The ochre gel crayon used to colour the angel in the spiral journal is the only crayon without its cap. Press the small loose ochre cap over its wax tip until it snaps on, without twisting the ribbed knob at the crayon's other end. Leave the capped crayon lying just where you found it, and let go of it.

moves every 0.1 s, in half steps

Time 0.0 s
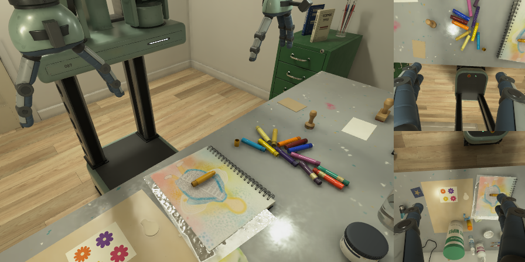C538 R449553337500600500576500565126t500425646i512574647m488574647e438499358 L550560415501600500424501436126t500575645i512426647m488426647e534505433

R500498500 L500498500
R500502500 L500502500
R500514500e500516500 L500514500e500516500
R500532500e500532500 L500530500e500532500
R500550500e500550500 L498550501e499550503
R500560500e500560500 L500560500e498560501
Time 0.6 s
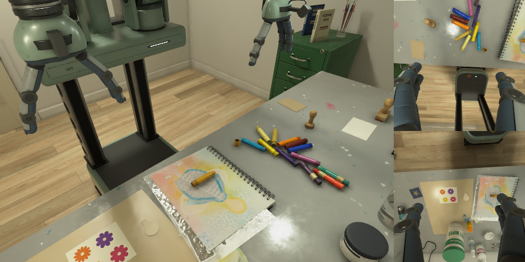C538 R449557337500600500576500565126t500425646i512574647m488574647e438503358 L550564415501600500424501436126t500575645i512426647m488426647e534509432

R498566501e498566501 L500568500e498568501
R499566503e498566501 L500566500e499566503
R499560503e500562500 L501560502e498562501
R501556502e500558500 L501556502e500558500
R500552500e500554500 L501552502e500554500
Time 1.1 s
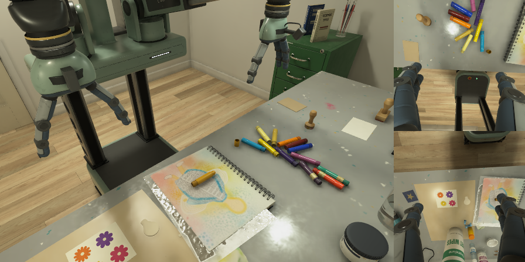C538 R449570337500600500576500565126t500425646i512574647m488574647e438515358 L550577415501600500424501436126t500575645i512426647m488426647e534521433

R500554500e500556500 L500554500e500556500
R500552500e500554500 L498552501e500556500
R500544500e500548500 L498544501e500548500
R500530500 L498530501
hold
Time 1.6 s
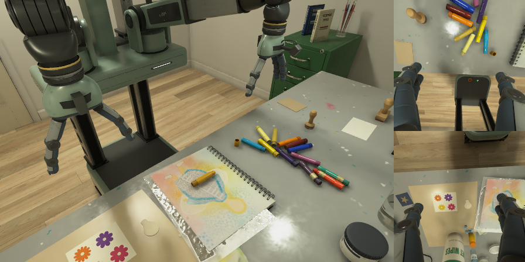C538 R449580337500600500576500565126t500425646i512574647m488574647e438525358 L550587415501600500424501436126t500575645i512426647m488426647e533531433

L500504500
hold
hold
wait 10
R501498502t500501500i500499500m500499500
R510500505500494500500t500512500i500488500m500488500
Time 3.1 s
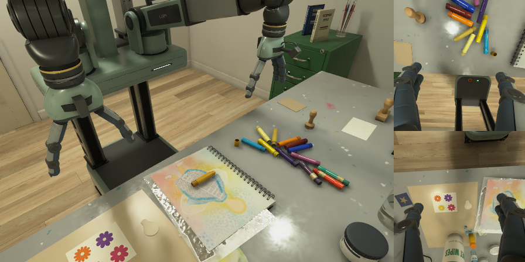C538 R449580337500600500576500565126t500426646i512573647m488573647e438526358 L550587415501600500424501436126t500575645i512426647m488426647e534532433

R522504506500484500500
R539508511500474500500t500511499i500489499m500489499
R551512514500466500500t500507499i500490499m500490499
R560516517500458500500t500506500i500489500m500489500
R565518518500452500500t500506500i500488500m500488500
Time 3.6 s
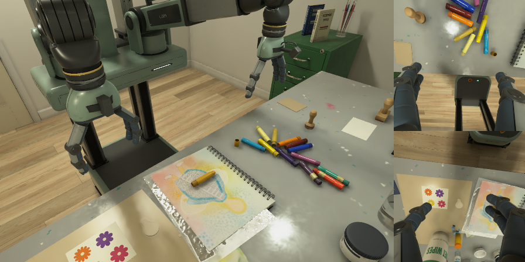C538 R457583339500600500562500579094t500442646i512553647m488553647e444528360 L550587415501600500424501436126t500575645i512426647m488426647e534532433

R567518519500450500500t500506500i500488499m500488499
R567518519500450500500t500507500i500488494m500488494
R566520519500450500500t500508500i500488489m500488489
R566522519499450498500t500509500i500487486m500487486
R563522518499448498500t500509496i500489489m500489489
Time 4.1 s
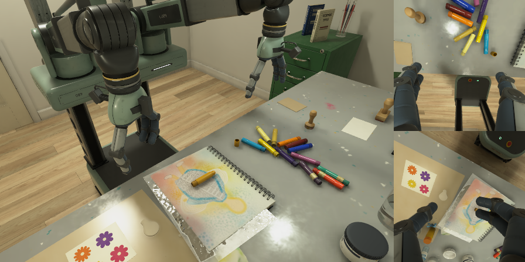C538 R470587343500600500531500595063t500453646i512533634m488533634e455531362 L550587415501600500424501436126t500575645i512426647m488426647e534532432

R563522518499448498500t500509492i500490494m500490494
R560524517500448500500t500509489i500492498m500492498
R560526517500450500500t500512487
R559528518500450500500t500511491i500497500m500497500
R559530518500450500500t500508495
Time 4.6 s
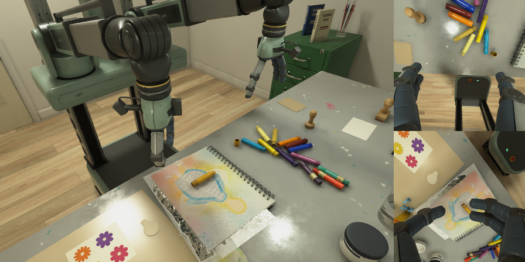C538 R482592346500600500497500600036t500470630i512524631m488524631e466535365 L550587415501600500424501436126t500575645i512426647m488426647e534532433

R558532516500450500500t500506499
R558536516500450500500t500496503i500498499m500498499
R558542516500448500500t500503500i500501500m500501500
R555548515499448498500i500501500m500501500
R555560515499448498500i500501500m500501500
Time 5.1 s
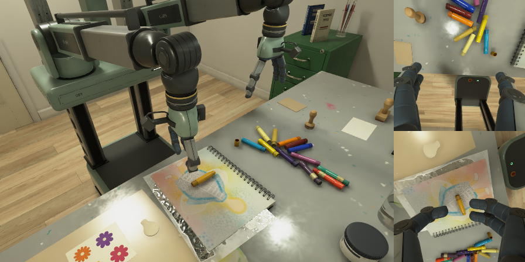C538 R493600349500600500463500593032t500474630i512524630m488524630e476542367 L550587415501600500424501436126t500575645i512426647m488426647e534532432

R553572516500452500500
R546582514500460500500
R537586511500470500500
R522576506499480498500
R512558504
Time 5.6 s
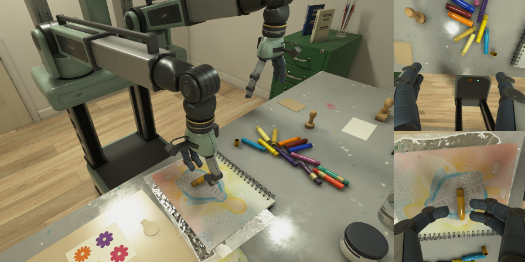C538 R501616351500600500442500582031t500475630i512524630m488524630e483555369 L550587415501600500424501436126t500575645i512426647m488426647e534532432

R505536502
R503518501500500500500
R500506500
hold
hold
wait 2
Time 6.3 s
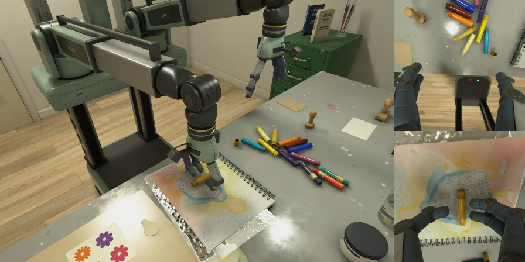C538 R502620351500600500442500581031t500475630i512524630m488524630e484559369 L550587415501600500424501436126t500575645i512426647m488426647e534532433

R498496501
hold
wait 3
R500500504
R501502508
R503504512502498499500t500502500i500498500m500498500
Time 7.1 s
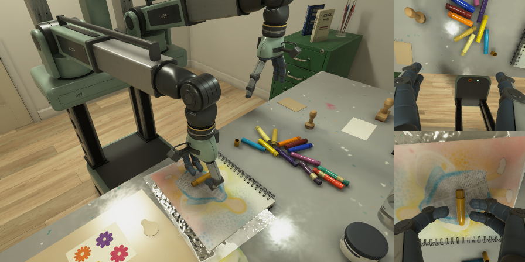C538 R502620352500600500442500581031t500475630i512524630m488524630e483559369 L550587415501600500424501436126t500575645i512426647m488426647e534532433

R502506510t500502499
R500510506t500501500i500499500m500499500
R500512504500500500500t500503498i500497499m500497499
R499514503t500500501i500499500m500499500
R500514500t500503499i500497499m500497499
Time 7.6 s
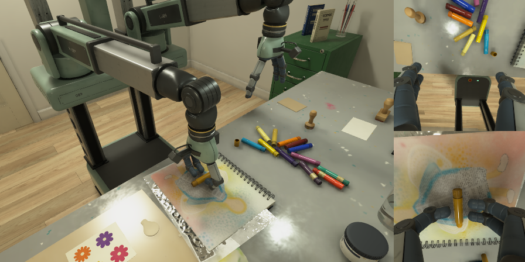C538 R502622353500600500441500581026t500478629i512521630m488521630e484561370 L550587415501600500424501436126t500575645i512426647m488426647e534532433

R500514500t500499501i500501501m500501501
R500514500i500501501m500501501
R498514501t500499501
R498516501
R500498500t500499501
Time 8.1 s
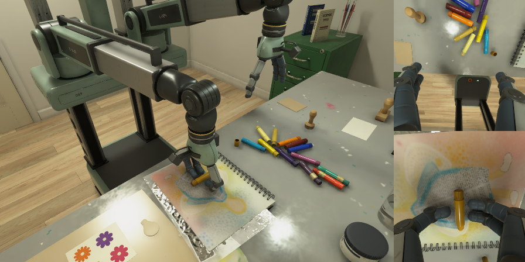C538 R502623353500600500441500581025t500478629i512521630m488521630e484562370 L550587415501600500424501436126t500575645i512426647m488426647e534532433

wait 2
Rm500501501
Rt500499501i500501501
Rm500501501
R498498501t500499501i500501501
R498494501
Rt500505500i500495500m500495500
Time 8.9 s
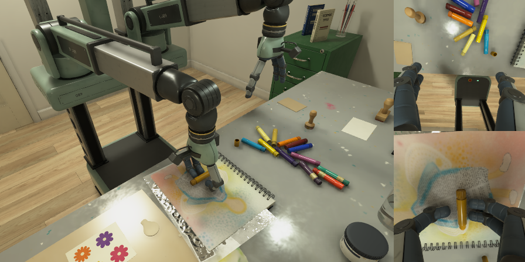C538 R502623353500600500441500581027t500477630i512522631m488522631e484562370 L550587415501600500424501436126t500575645i512426647m488426647e534532433

hold
Ri500494500m500494500
R500496500t500503500i500495500m500495500
Rt500502500i500495500m500495500
Rt500503500i500494500m500494500
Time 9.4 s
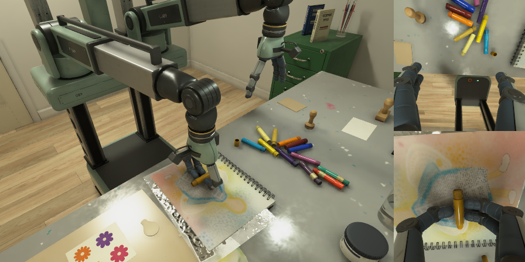C538 R502622353500600500441500581014t500483630i512514631m488514631e484561370 L550587415501600500424501436126t500575645i512426647m488426647e534532433

Rt500504500i500494500m500494500
Rt500503498i500497498m500496498
Rt500513491i500490493m500490493
Rt500521484i500483488m500483488
Rt500522483i500482487m500482487
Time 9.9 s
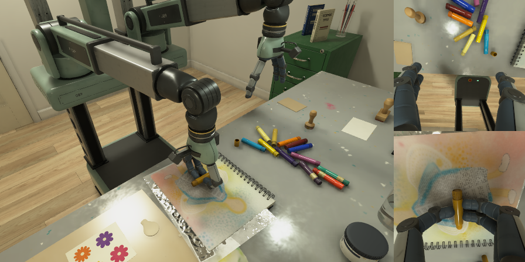C538 R502622353500600500441500581009t500485628i512511630m488511630e484561370 L550587415501600500424501436126t500575645i512426647m488426647e534532433

Rt500522484i500480487m500480487
Ri500480488
hold
hold
R501478502
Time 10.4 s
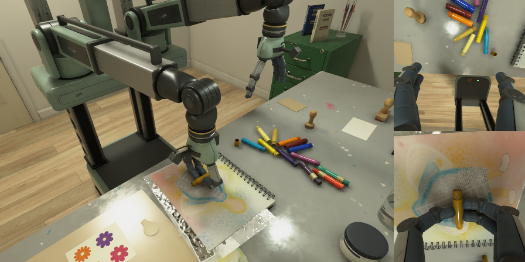C538 R502622353500600500441500581008t500486628i512511630m488511630e484561370 L550587415501600500424501436126t500575645i512426647m488426647e534532433

R502458506496498501500
R506442510486492503500
R511440517477486507500
R518444525467480509500
R524448534459478512500
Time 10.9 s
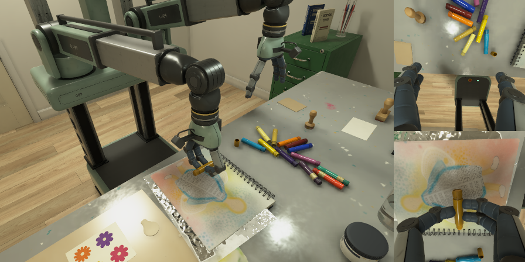C538 R503613355498600490436506577008t500486628i512511630m488511630e486554377 L550587415501600500424501436126t500575645i512426647m488426647e534532433

R528456538457476510500
R531462541455476511500
R532468543457476510500
R533474545457474510500
R533480545457472510500
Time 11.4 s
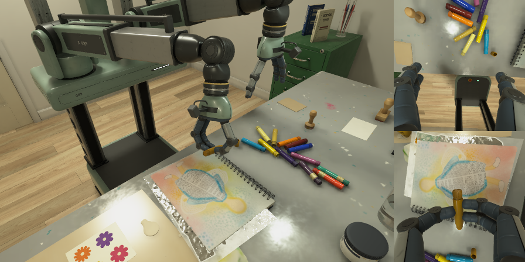C538 R509606362495592461424521561008t500486628i512511630m488511630e491552399 L550587415501600500424501436126t500575645i512426647m488426647e534532432

R533484545457472510500
R535488546459470510500
R535490546459470510500
R535494546459470512500
R533494547459470512500
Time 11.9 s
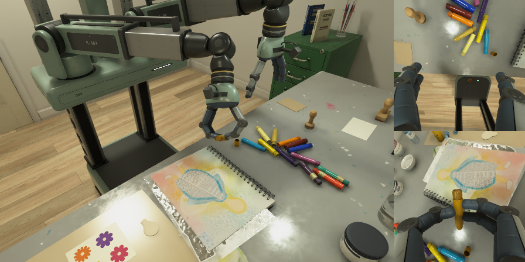C538 R516604371499577436412530537008t500486628i512511630m488511630e493557419 L550587415501600500424501436126t500575645i512426647m488426647e534532432

R533498545459468512500
R533500545461468511500
R532502543462468513500
R531504541462468513500
R529506540463468515500
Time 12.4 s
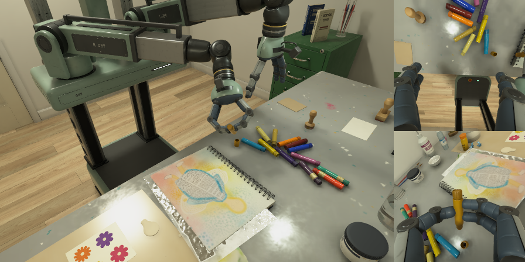C538 R523603379509558419405528510008t500486628i512511630m488511630e493567435 L550587415501600500424501436126t500575645i512426647m488426647e534532433

R528508538463468515500
R525510537463468516500
R525512535462468517500
R521514531462470519500t500521485i500480486
R519518527464470518500
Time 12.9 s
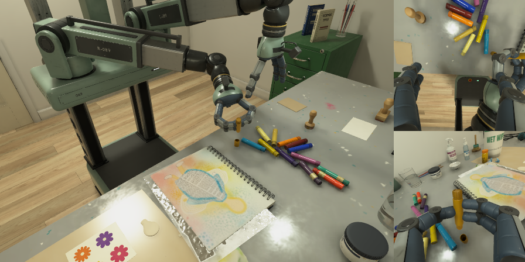C538 R528605386522537410403517483008t500486628i512511630m488511630e490578445 L550587415501600500424501436126t500575645i512426647m488426647e534532433

R514518518468472517500
R510518513472476515500
R504514509477482513500
R502510506485488510500
R501506502491492506500
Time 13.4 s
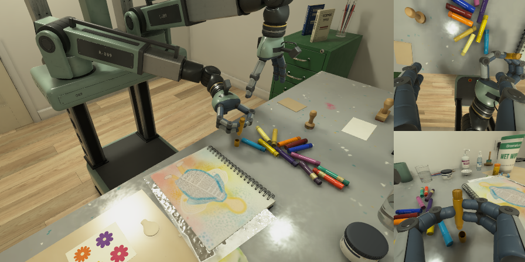C538 R530608389533523409406502466008t500486628i512511630m488511630e486588448 L550587415501600500424501436126t500575645i512426647m488426647e534532433

hold
R499500498498498501500
hold
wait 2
R498502501
R497506499
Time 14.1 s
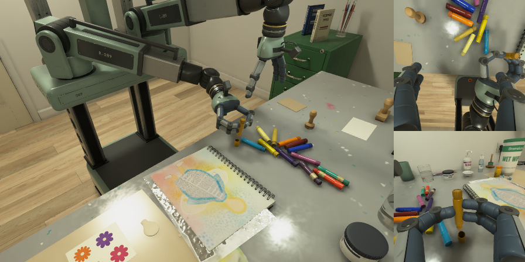C538 R531609389535522409406500465008t500486628i512511630m488511630e486589448 L550587415501600500424501436126t500575645i512426647m488426647e534532433

R496510500
R497512499
R497514499501502502500
R497514499
R496514500
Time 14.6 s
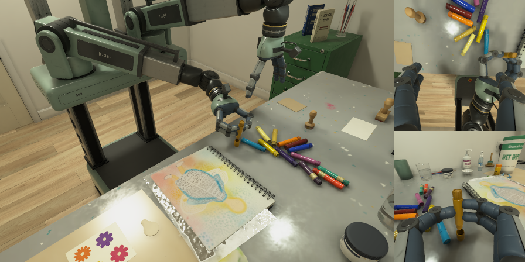C538 R530611388534522409406500465008t500486628i512511630m488511630e486591448 L550587415501600500424501436126t500575645i512426647m488426647e534532433

R496514501
R496514501
R499514503
R499512503
R500508500
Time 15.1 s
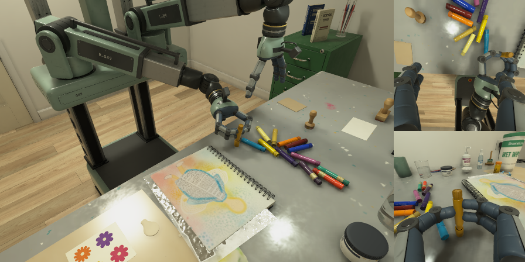C538 R530614389534522409406499465008t500486628i512511630m488511630e486593448 L550587415501600500424501436126t500575645i512426647m488426647e534532433

R499504498
R499502498497500499500
R499502498495500498500
R500504500490500495500
R499504503483500494500
